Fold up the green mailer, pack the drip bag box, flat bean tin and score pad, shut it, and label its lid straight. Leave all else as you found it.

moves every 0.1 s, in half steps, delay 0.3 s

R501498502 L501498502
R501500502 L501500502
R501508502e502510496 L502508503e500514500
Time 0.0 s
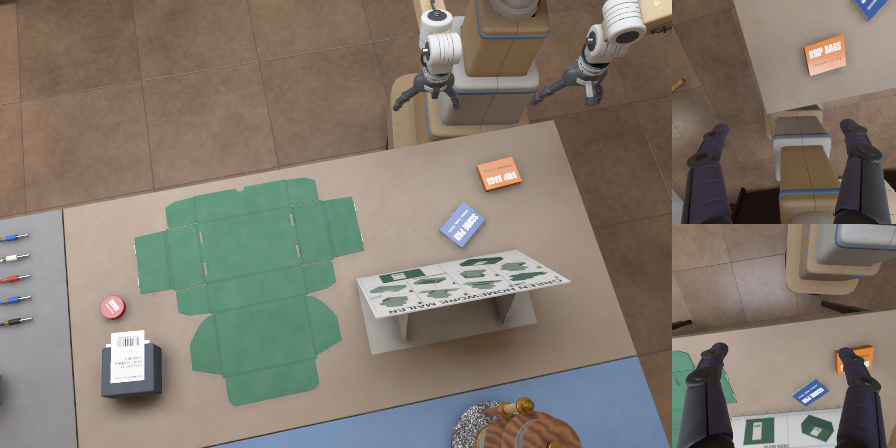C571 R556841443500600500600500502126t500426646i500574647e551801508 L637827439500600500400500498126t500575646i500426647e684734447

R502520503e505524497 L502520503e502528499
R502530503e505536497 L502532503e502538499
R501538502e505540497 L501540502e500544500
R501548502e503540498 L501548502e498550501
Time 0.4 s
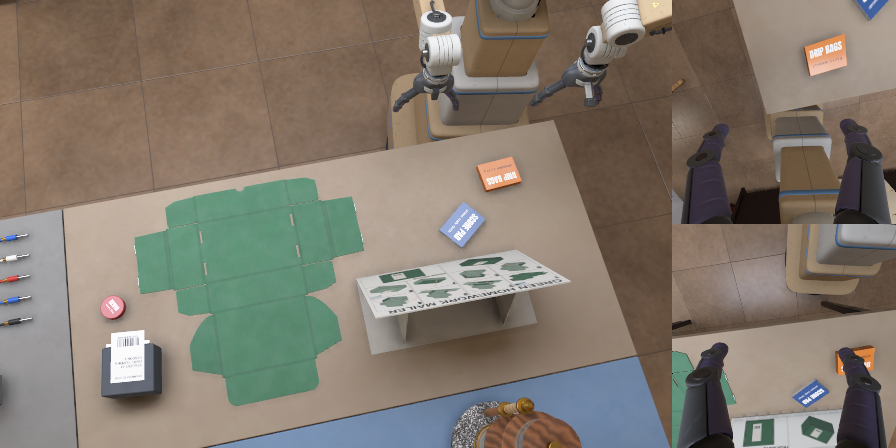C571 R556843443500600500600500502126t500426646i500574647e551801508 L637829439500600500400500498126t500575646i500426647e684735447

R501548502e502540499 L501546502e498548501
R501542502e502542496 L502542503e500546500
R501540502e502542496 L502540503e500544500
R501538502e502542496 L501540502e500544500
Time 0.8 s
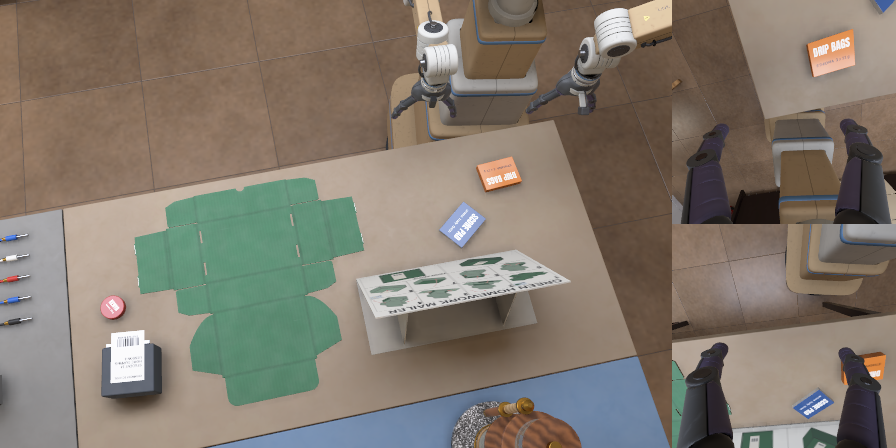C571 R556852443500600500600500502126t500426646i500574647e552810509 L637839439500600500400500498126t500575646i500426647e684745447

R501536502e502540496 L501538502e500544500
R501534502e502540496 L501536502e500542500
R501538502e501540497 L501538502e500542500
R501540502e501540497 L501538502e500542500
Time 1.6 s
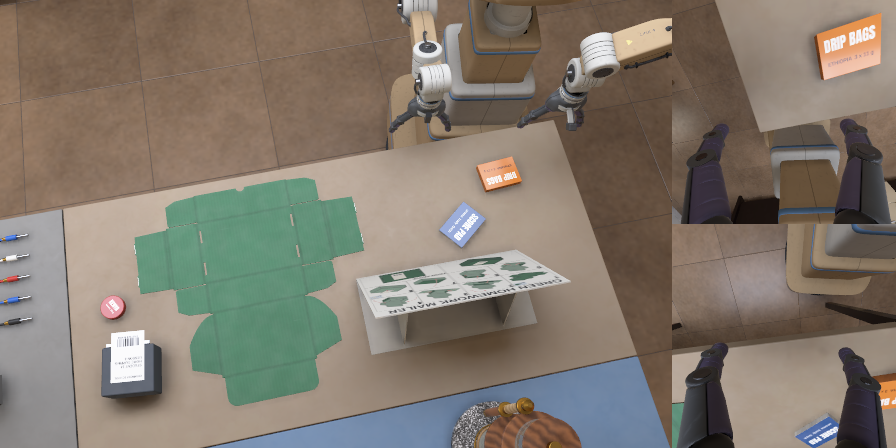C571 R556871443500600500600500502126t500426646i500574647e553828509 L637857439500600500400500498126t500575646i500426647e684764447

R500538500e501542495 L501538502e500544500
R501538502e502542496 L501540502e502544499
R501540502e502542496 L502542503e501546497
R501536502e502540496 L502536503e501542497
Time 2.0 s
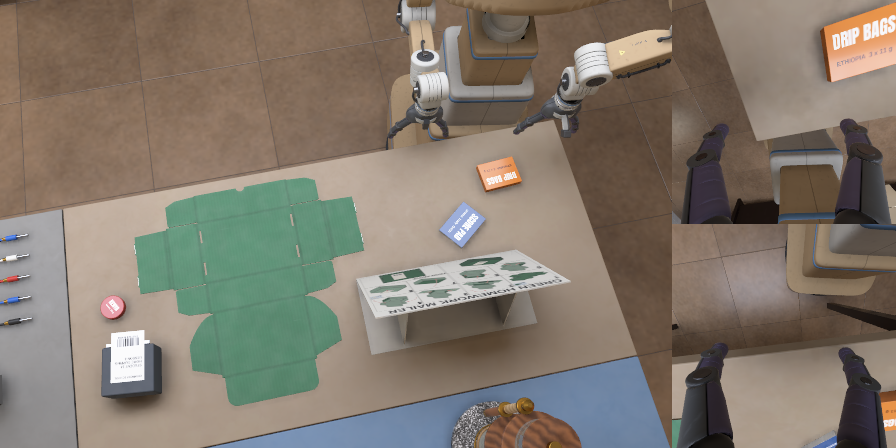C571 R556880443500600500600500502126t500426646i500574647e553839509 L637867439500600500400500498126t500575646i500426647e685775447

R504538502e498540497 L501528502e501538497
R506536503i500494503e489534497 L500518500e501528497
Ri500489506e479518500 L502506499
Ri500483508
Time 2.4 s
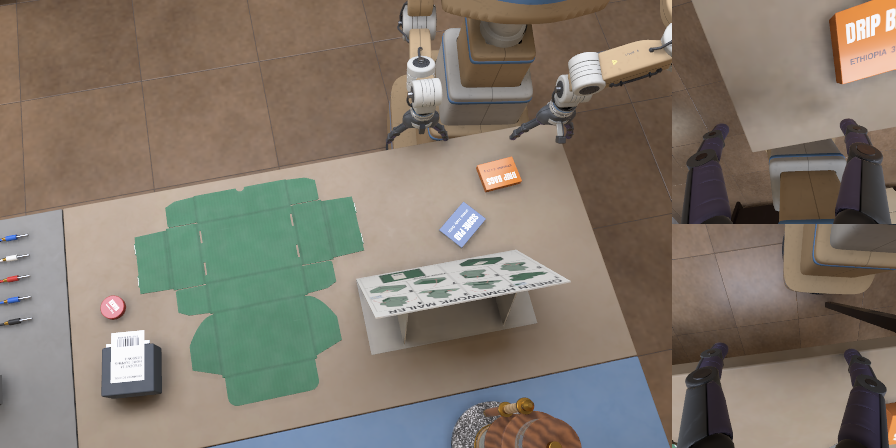C571 R555886443505600499600495502126t500426646i500583642e557847508 L637875439500600500400500498126t500575646i500426647e685784447

Ri500481509
Ri500479510
Ri500477510
R504514502499500519500t500506500i500476508 L505496497498500501500t500495500i500506500
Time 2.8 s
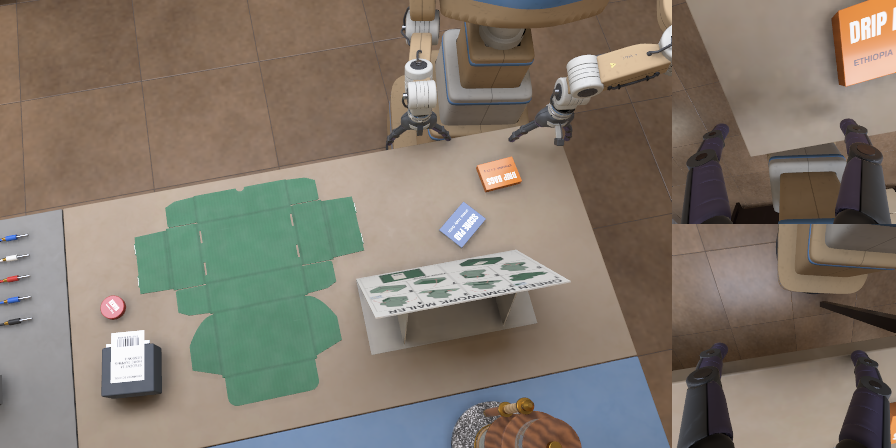C571 R556887443508600499600492502126t500425646i500585641e558849507 L637876439500600500400500498126t500575646i500426647e685786446

R506490499491500521500t500512500i500476506 L527486471491500501500t500488500i500512500e519472496
R508464491481500523500i500478505 L550476443481500499500t500488500i500512500e539460496
R506450466474500520500t500508499i500481503 L561472430477500500500t500490500i500511500e550464499
R507450445471498514500t500505500i500487501 L563474429477500500500t500493500i500511500
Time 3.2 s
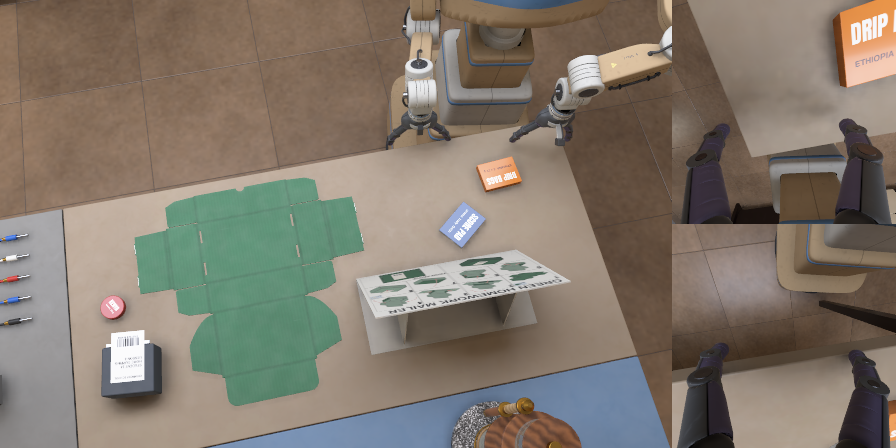C571 R557886443508600498600492502126t500429646i500582642e559849508 L638876438500600499400499498126t500572646i500429647e685786446

R510466422473498509500t500504500i500488500 L562478427477500500500t500495500i500511500
R510482406475498505500t500503500i500488500 L564486428474500499500t500495500i500511500
R509490400476500502500t500504500i500489500 L563494426474500499500t500494500i500511500
R509492395476500502500t500506500i500488500 L565498425474500499500t500493500i500511500e553514511
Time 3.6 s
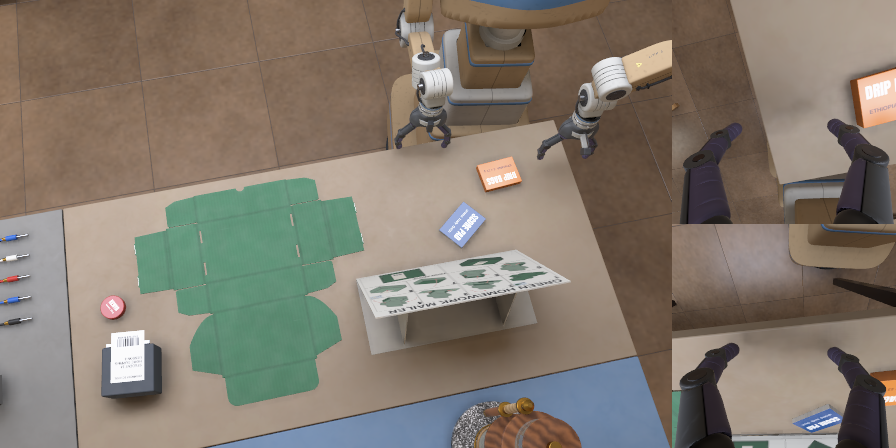C571 R558877433498598480600502503102t500440646i500558647e554850507 L651871422500598483400500498098t500559646i500444647e695778446

R510492397476498502500t500509500i500488500 L563500426474500499500t500492500i500511500e551516512
R510492397475498501500t500510500i500488500 L565500425474500499500t500492500i500512500
R508490398475498501500t500509500i500488500 L563500426475500501500t500492500i500512500
R509490400477498500500t500508500i500488500 L562500427475500501500t500492500i500512500
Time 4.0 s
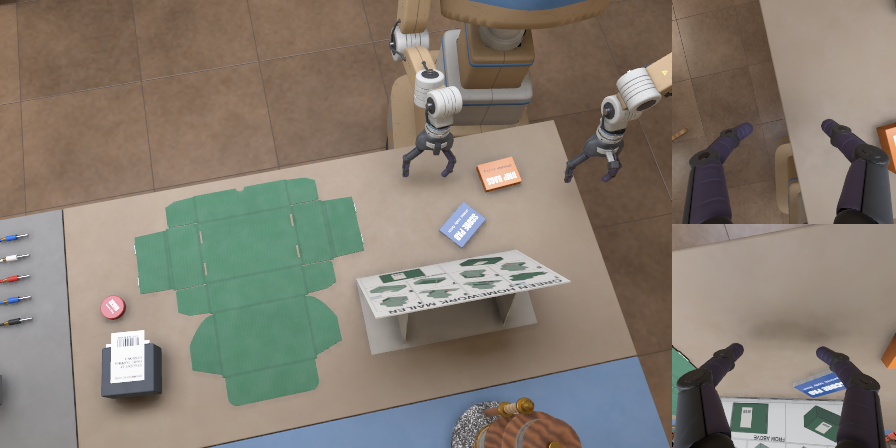C571 R560876411495593464600506502082t500445646i500544647e549847494 L665870405501594465400500498078t500551646i500457647e706778448

R509492400477498500500t500508500i500488500 L562500427474500499500t500492500i500512500
R508492407477498500500t500508500i500488500 L558500434476500498500t500489500i500513500
R503492442484500500500t500511500i500489500 L536498458484500500500t500488500i500506500
R499494482493500500500t500512500i500495500 L512498488t500488500i500506500
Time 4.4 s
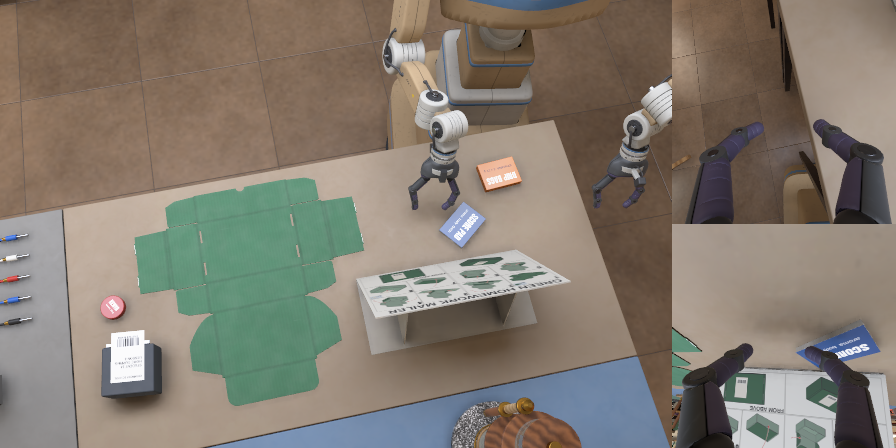C571 R562874388495586450600508503058t500456646i500531647e543842481 L679870388501586449400500498055t500542646i500470647e715780451

Rt500512500i500496500 Lt500487500i500504500
Rt500512500i500498500 L498498504t500497499i500506498
Rt500503499i500495498 Lt500488496i500520493
Rt500511496i500481493 Lt500496499i500505499
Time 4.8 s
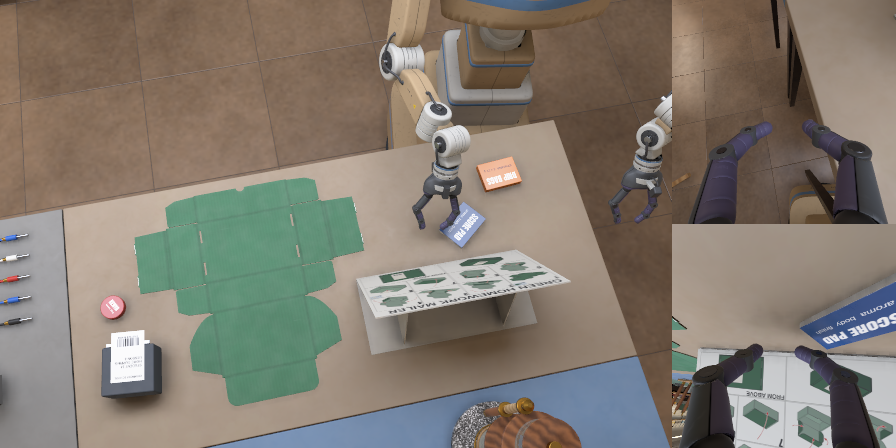C571 R563874377494581442600509502034t500469646i500520647e541837474 L685870380501581441400500498032t500528647i500479647e719782452

R501496502t500503499i500495499 L497496502t500486496i500515494
R502496503t500513496i500485494 L496496505t500500502i500490503
Rt500499502i500510503
Rt500499502 L499496503i500488504
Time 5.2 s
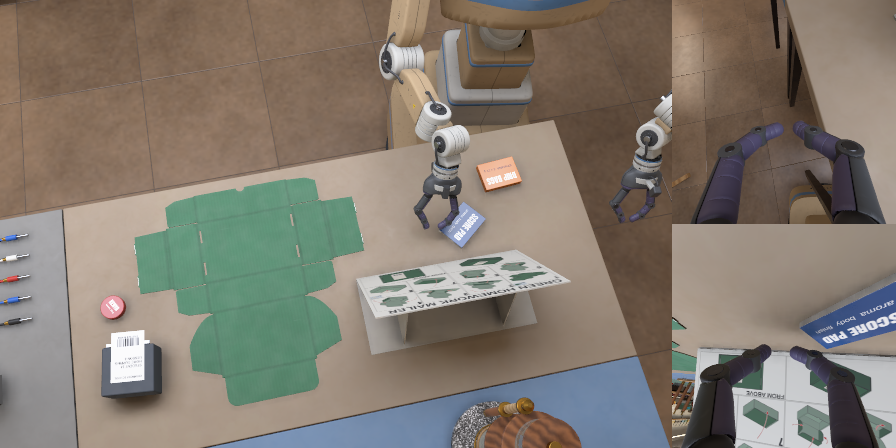C571 R563873377495581442600508502014t500480644i500510644e541837474 L685870380501581441400500498010t500518644i500491644e719782453

Ri500512504
Ri500506502
B500497500
B500490502
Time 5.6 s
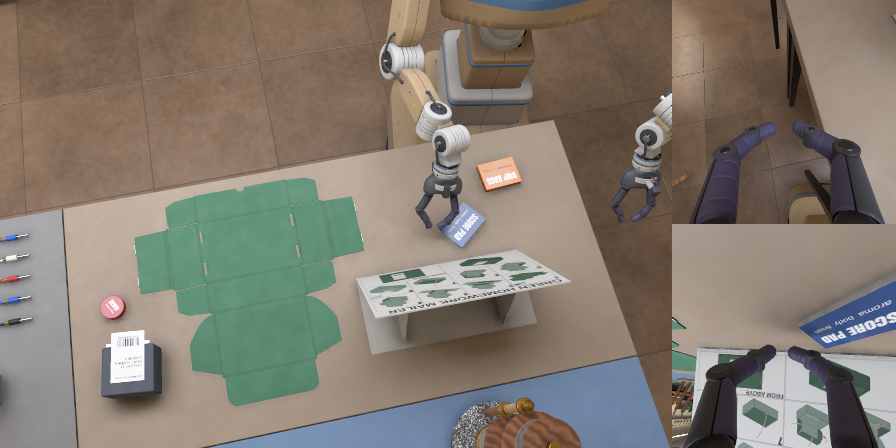C571 R563873377495581442600508502016t500482645i500514645e541837474 L685870380501581441400500498018t500518646i500483646e719782452

B500479503
B500468505
B500458506
B500450508
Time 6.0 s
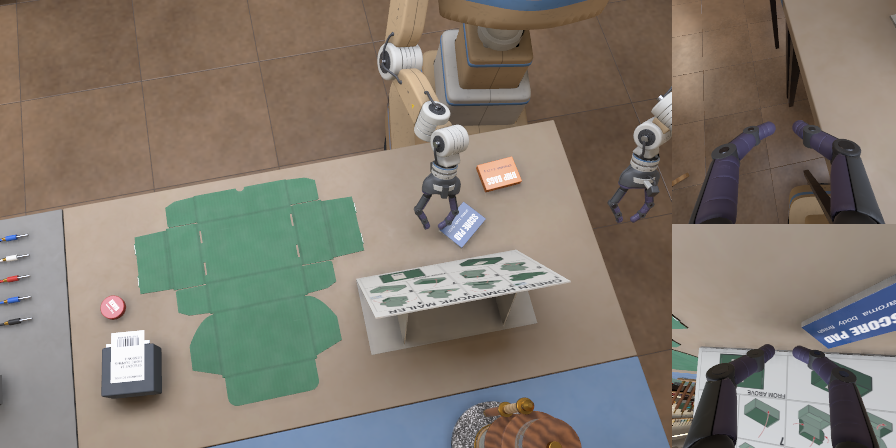C571 R560873377495581442600509503020t500481646i500518646e537837474 L681870380501581441400499497019t500518646i500482646e715782453

B501444509
R501496502 B501438509
B501434509
B500432510
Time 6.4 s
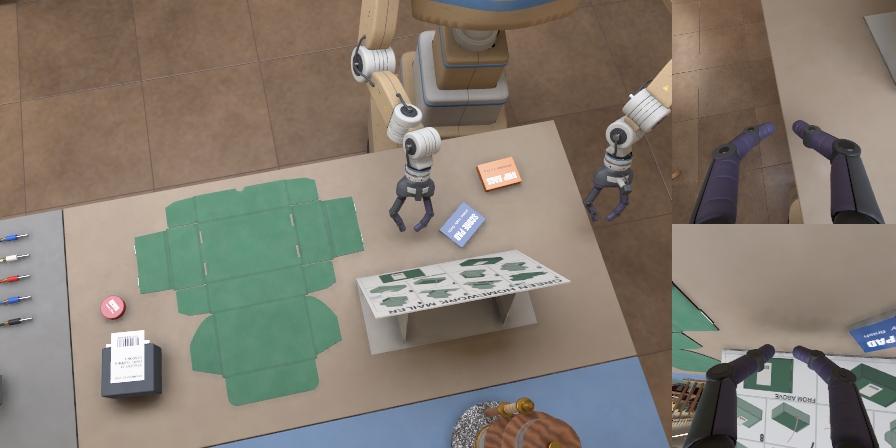C571 R544873376496581442600508505020t500481646i500518646e523837472 L666870381503581441400500495019t500518646i500482646e701782454

B500435510
B501436510
B501443508
B500448507
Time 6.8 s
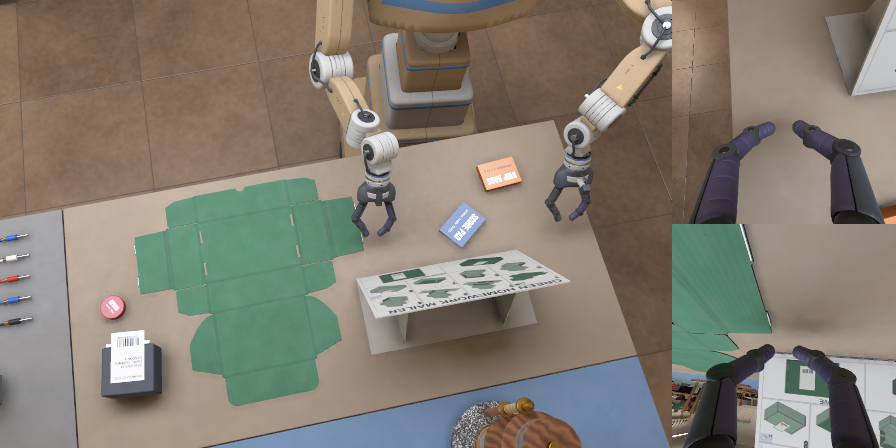C571 R517873372498581442599508508020t500481646i500518646e490837467 L639870382505581441400500492019t500518646i500482646e669782456

B500457506
B500468505
B500478504
B500490502
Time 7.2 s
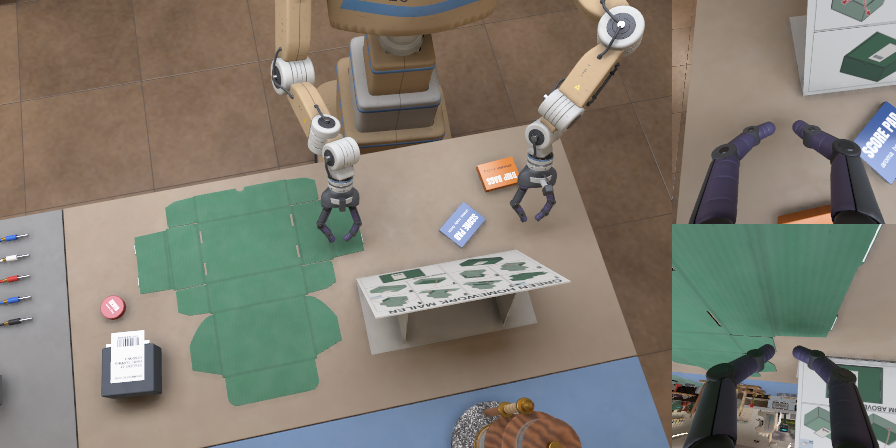C571 R500874369499581442599508510020t500481646i500518646e473837464 L621870381506581442400500490019t500518646i500482646e652782456

B500495500
B501490501
B502482502
B503473503
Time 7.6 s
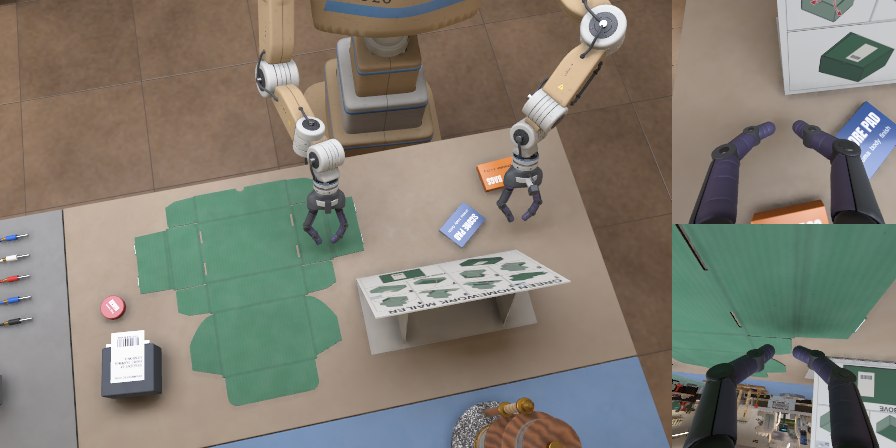C571 R494873368500581442599508511020t500481646i500518646e464837462 L615870381506581442401500489019t500518646i500482646e643782456

B504465503
B505458504
B505451505
B506444505
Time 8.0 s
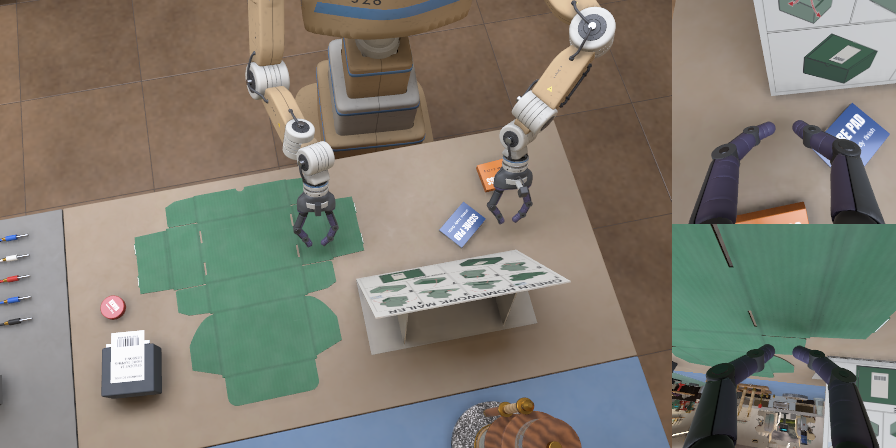C571 R484873365500581442599508512020t500481646i500518646e453837459 L604870379507581442401500489019t500518646i500482646e632782454

B506439505
B507436506
B507433506
B508429506
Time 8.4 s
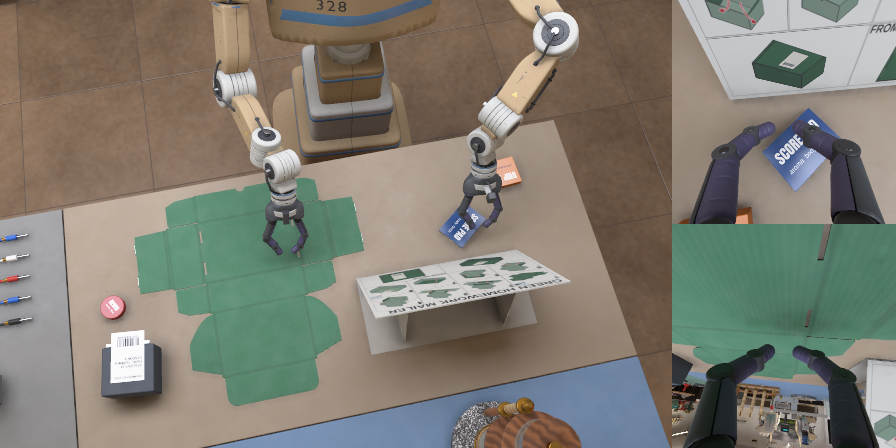C571 R466873360501581442599508513020t500481646i500518646e437837455 L587870376507581442401500487019t500518646i500482646e616782452

B508431506
B507430507
B507432507
B507434506
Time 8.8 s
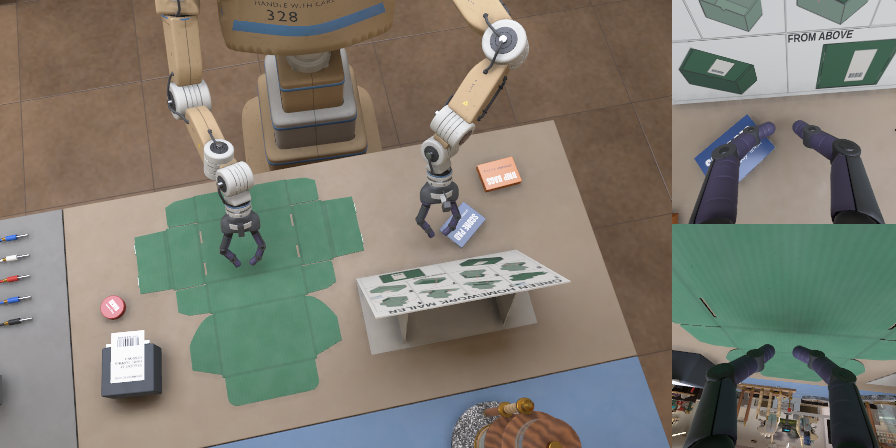C571 R440873353502581442599508515020t500481646i500518646e410837447 L560870370508581442401500485019t500518646i500482646e589782447

B507436505
B506441505
B506447505
B505454504
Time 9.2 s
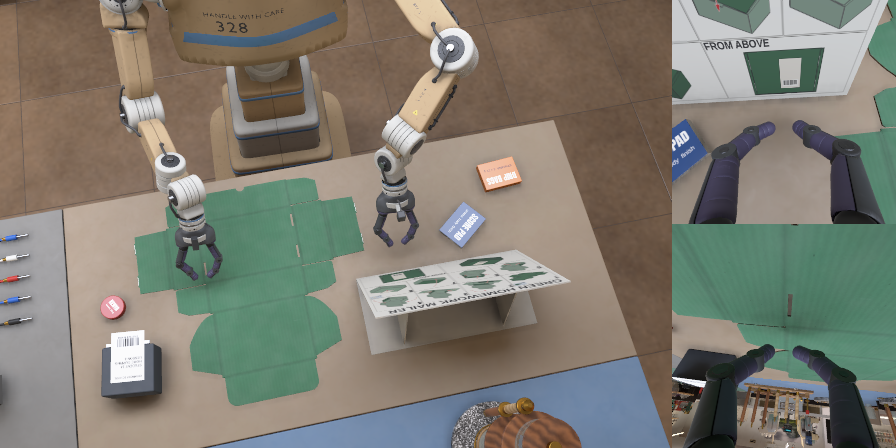C571 R415873345503581442598508517020t500481646i500518646e383837438 L535870365510581442401500483019t500518646i500482646e562782442

B504461504
B503470503
B502477502
B501485501
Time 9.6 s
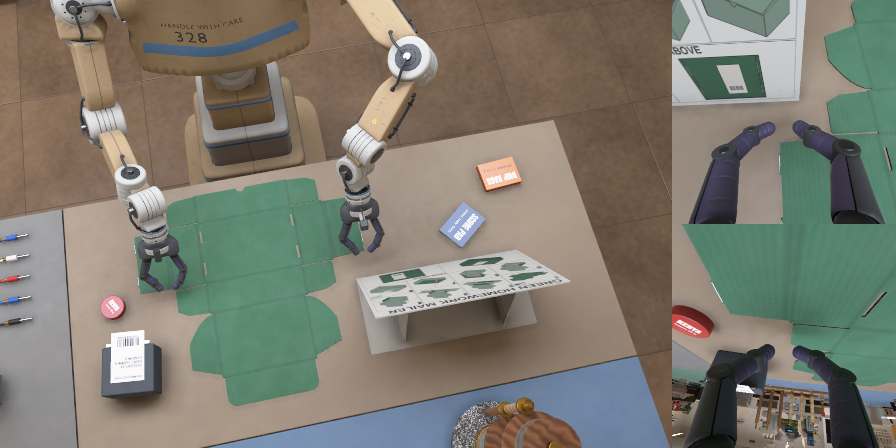C571 R395873338504581442598508518020t500481646i500518646e361837431 L515870360511581442402500482019t500518646i500482646e540782437

hold
hold
hold
R494518494500500493500 L500526500
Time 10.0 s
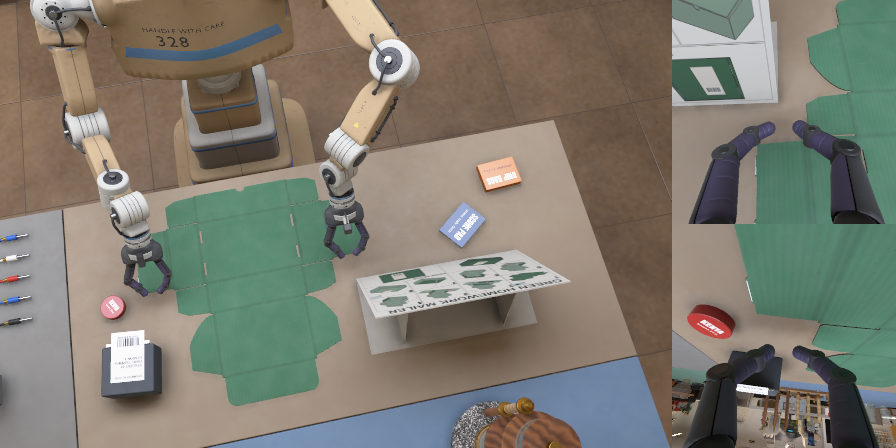C571 R388873336504581442598508519020t500481646i500518646e351837428 L507870358511581442402500482019t500518646i500482646e531782435

R487540486501498486500 L498552497
R489542490500498488500 L500556496500498500500
R495530496500500493500 L501542497
R497520499 L501530502
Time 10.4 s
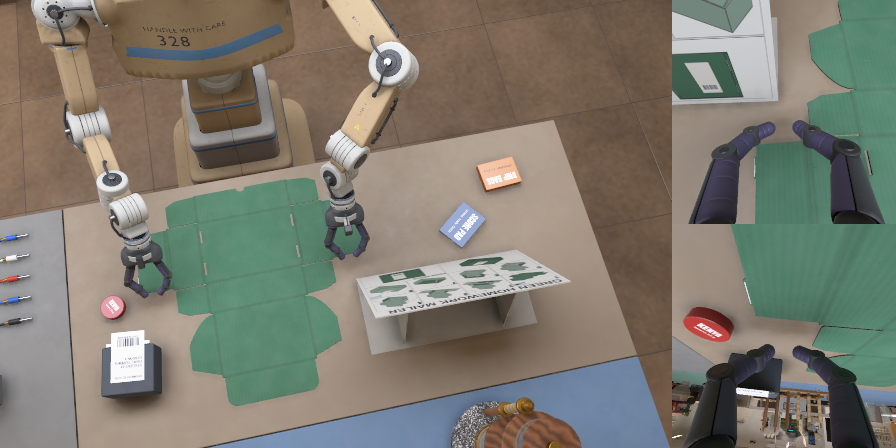C571 R388876335507581442598505519020t500481646i500518646e351837428 L508874358511581443402500481019t500518646i500482646e530784435

R499514503 L499522503
R499508503 L500510504
R499508503 L500510504
Lt500502501
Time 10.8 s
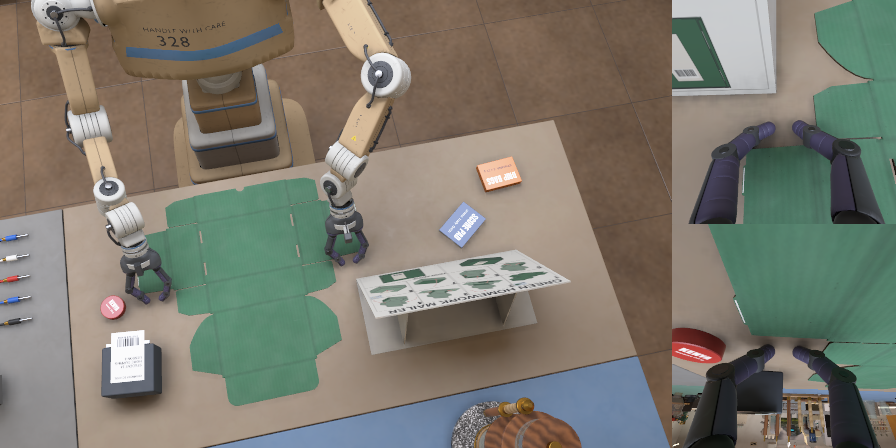C571 R387883333511581442598500519020t500481646i500518646e352838429 L508883357511581442402500481019t500518646i500482646e526791434

Li500500501
L500508504
R498502508t500500501 L499504510
R497496515i500500501 L497498515
R494496529 L494498529t500502501
R491496540 L492498542
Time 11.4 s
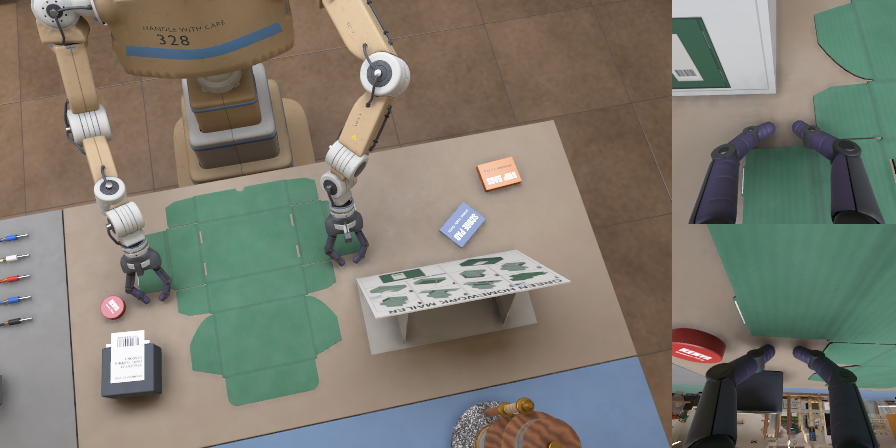C571 R387883333511581442598500519020t500481646i500518646e352838429 L508883357511580442402500481019t500518646i500482646e526791434

R490496550 L490498554
R488498558 L489498560i500499500
R489498560 L490500562
R489498560i500500499 L490500562
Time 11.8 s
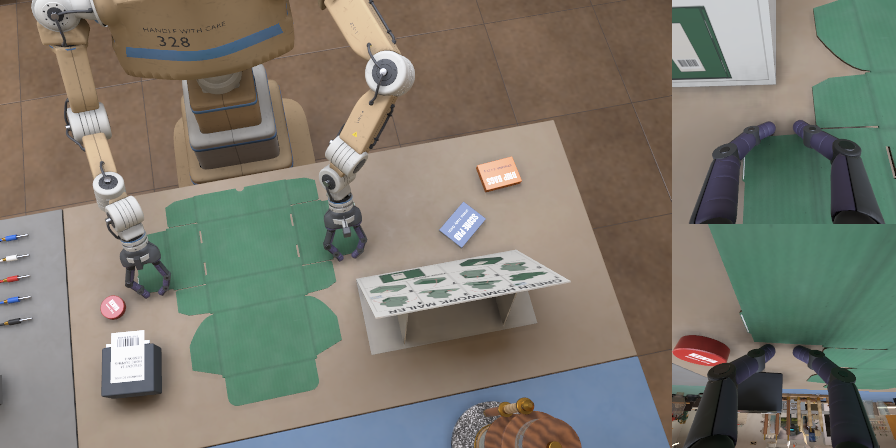C571 R386882338511581442598500519020t500482646i500518647e350840433 L507882361511581442402500481020t500519646i500482647e529790435

R487498561 L488500563
R489498560 L488500563
R488500558 L488500563
R488500555 L489500560t500500499i500501500
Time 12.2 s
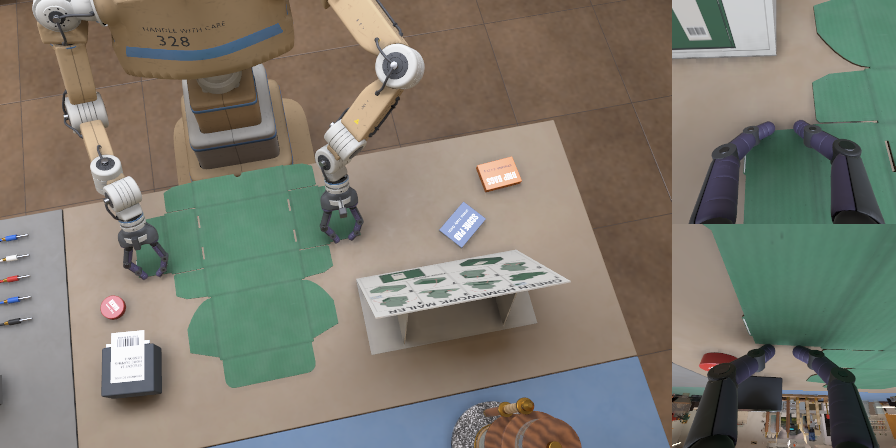C571 R384882350511581442598500519020t500481647i500518647e345845443 L505882374511581442402500480021t500519647i500482647e534790439

R491498544 L490500547
R493498532 L494498534
L495498519t500499500
R500500507 L498498508
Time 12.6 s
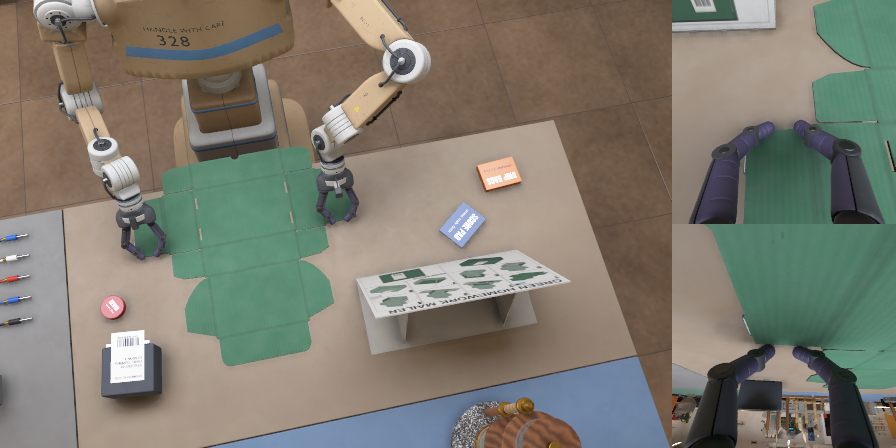C571 R381882363511581442598500519020t500481647i500518646e340848453 L502882386511581442402499480021t500519646i500482647e538790442

Ri500500501
hold
Rt500500499i500501501 B499499500
Li500500499 B492499501
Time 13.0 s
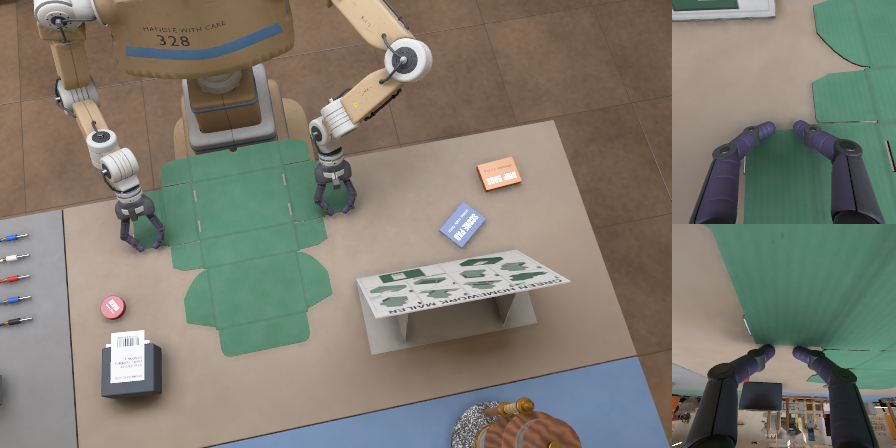C571 R380882367511581442598500519019t500481647i500518646e337848456 L501882391511581442402500481020t500519646i500482647e539791443

B481498502
B475498503
Li500499500 B480498502
hold
